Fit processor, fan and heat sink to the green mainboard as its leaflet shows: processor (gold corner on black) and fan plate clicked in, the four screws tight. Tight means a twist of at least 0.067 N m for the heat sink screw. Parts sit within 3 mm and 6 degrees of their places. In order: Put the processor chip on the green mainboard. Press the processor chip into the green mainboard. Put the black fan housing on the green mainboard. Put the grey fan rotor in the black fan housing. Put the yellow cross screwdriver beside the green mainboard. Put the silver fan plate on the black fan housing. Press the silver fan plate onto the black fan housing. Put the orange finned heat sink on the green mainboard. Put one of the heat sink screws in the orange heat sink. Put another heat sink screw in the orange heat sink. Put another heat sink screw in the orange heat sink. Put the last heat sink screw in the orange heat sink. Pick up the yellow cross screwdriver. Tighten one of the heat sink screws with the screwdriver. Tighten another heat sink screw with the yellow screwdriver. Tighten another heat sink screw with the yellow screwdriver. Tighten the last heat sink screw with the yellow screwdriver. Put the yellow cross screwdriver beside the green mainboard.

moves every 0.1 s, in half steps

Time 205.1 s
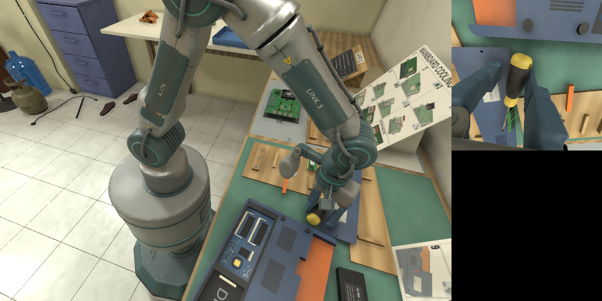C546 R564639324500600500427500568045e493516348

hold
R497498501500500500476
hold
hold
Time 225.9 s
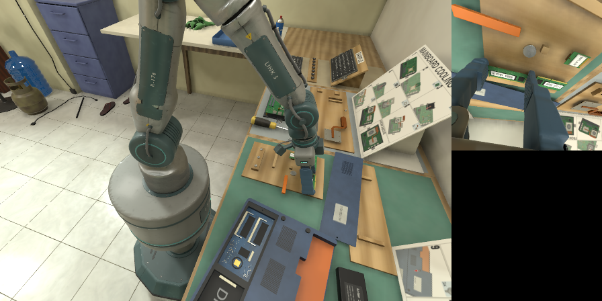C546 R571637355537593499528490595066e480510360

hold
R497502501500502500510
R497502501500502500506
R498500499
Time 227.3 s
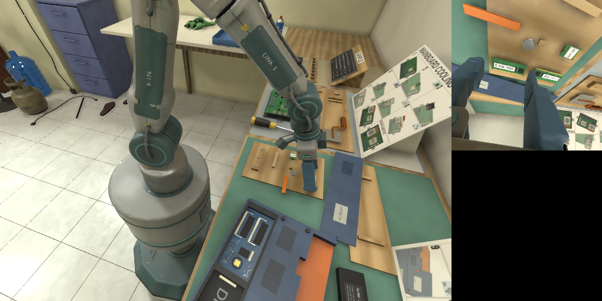C546 R571631355537593499529490595072e476509361

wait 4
R497498501
hold
hold
hold
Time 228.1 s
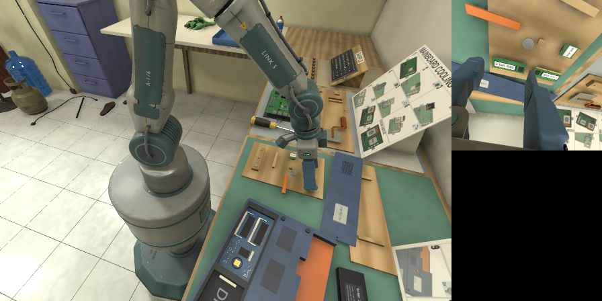C546 R571631355537593499529490595072e475509361

R471502499506498513506
R442506495515498525500
R420510493520496536500
R416510496521496539500
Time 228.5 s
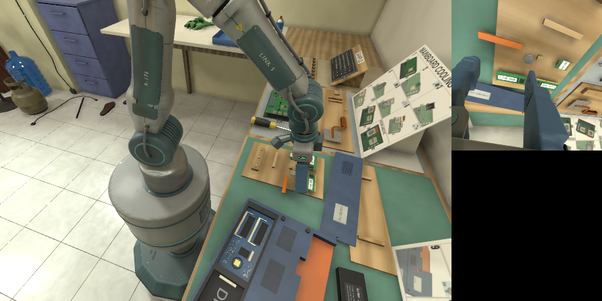C546 R562632354523597507530486595078e474509360

R429508497517496534500
R447504498513496524500
R471502499508498514500
hold
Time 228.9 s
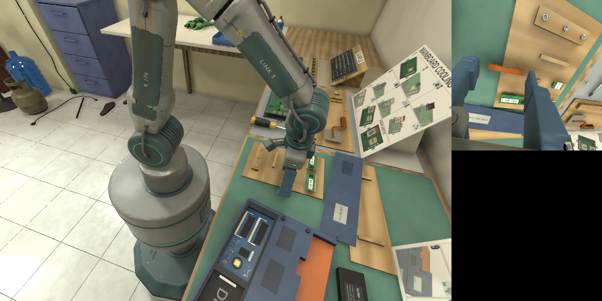C546 R551633354506598517530482594078e475509358

hold
R497498501
hold
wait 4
R498510499500500500495
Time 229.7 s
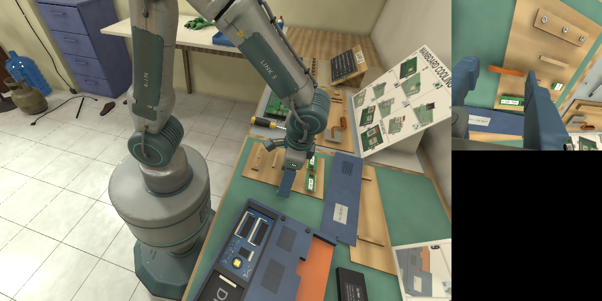C546 R551633354505598517530482594078e476509358

R497520501500502500500
R497524501
R497518501500502500500
R498512499
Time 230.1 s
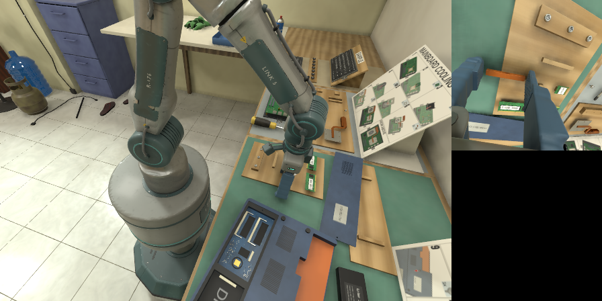C546 R551638354505598517531482593073e479510357

R499506497
R497502498
hold
hold
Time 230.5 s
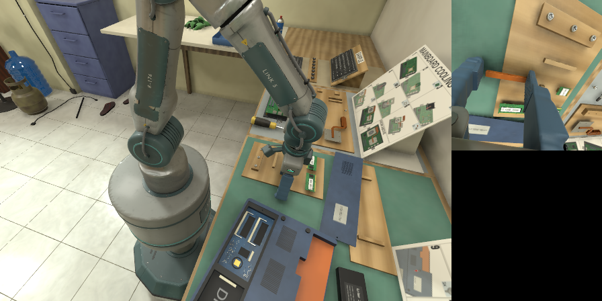C546 R551639354506598517532482593073e479510357

R497500501500500500490
hold
hold
hold
hold
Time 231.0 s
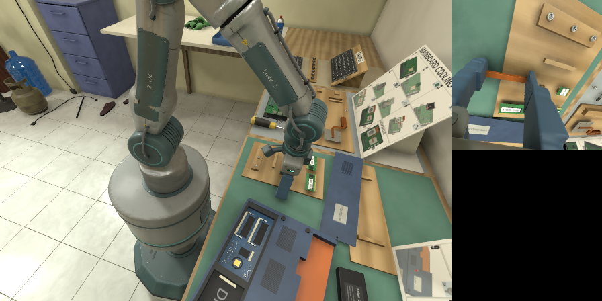C546 R551639354506598517532482593068e479510357

R497500501500500500493
R497500501500500500504
hold
hold
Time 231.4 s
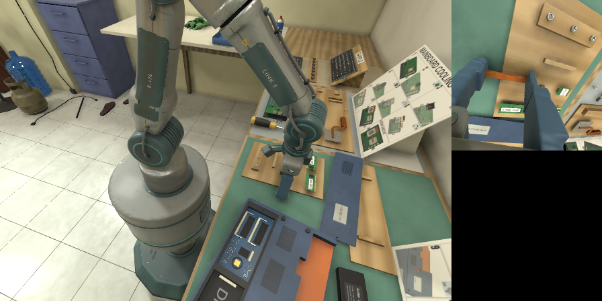C546 R551639354506598517532482593067e479510357

hold
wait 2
R498482503
R497466510
R495464535
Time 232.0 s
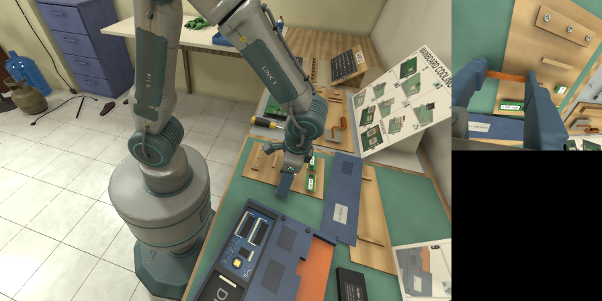C546 R551636354506598517532482593067e477510358

R492480560500502500500
R491492581
R490496585503502499500
R491498581503502499500
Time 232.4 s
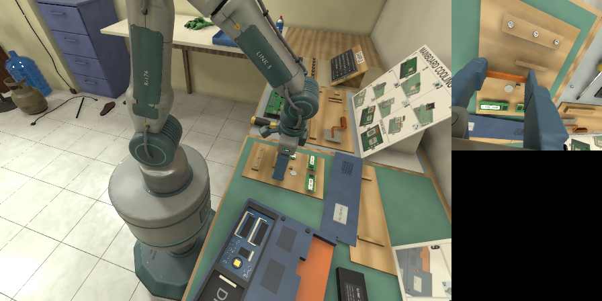C546 R549633368506599516533483593067e473509361

R491500569
R493506547
R495510527
R498510511
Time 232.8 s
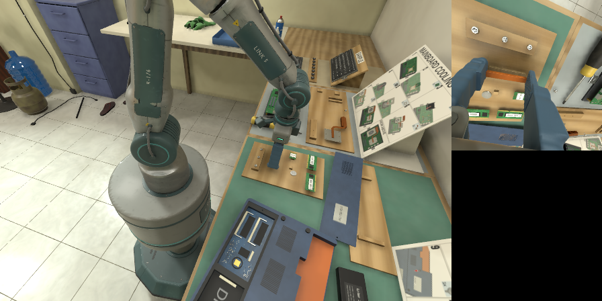C546 R548635378506598517533482593067e473509363

hold
hold
hold
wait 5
R497502501
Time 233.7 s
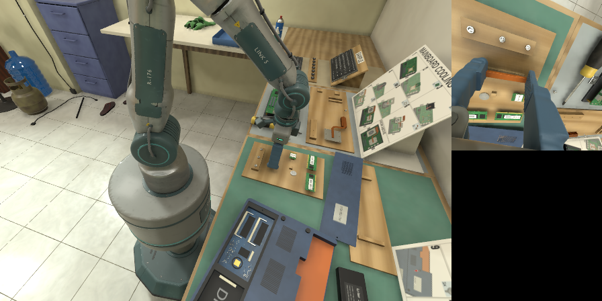C546 R548635379506598517533482593067e474509364

R497508501
R497510501
R497512501
hold
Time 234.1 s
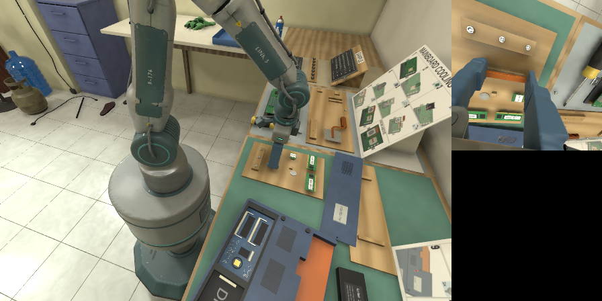C546 R548636379506599514534485593067e474509364

hold
hold
R497508501510500499500
R496508500511500497500
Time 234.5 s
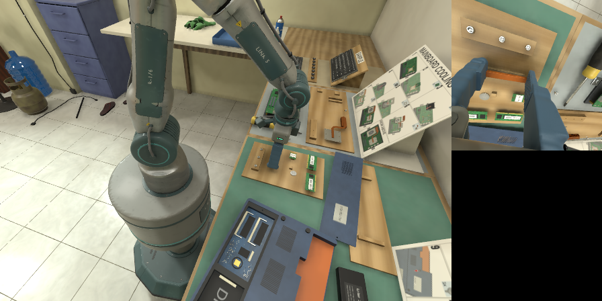C546 R548636379505599515534484593067e474509364

hold
R496510500508500498500
hold
hold
R496510500508500498510
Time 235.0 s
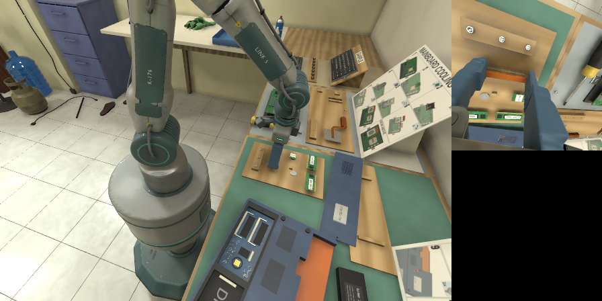C546 R548636379506599516534483593067e474509364

R496510500508500498506
hold
R497510501
hold
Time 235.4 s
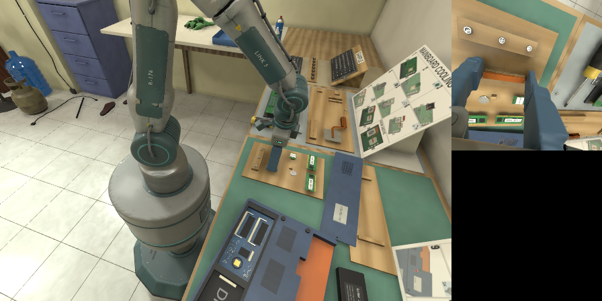C546 R548637379506598518534481592073e475509363

hold
hold
R499486502
R500474500
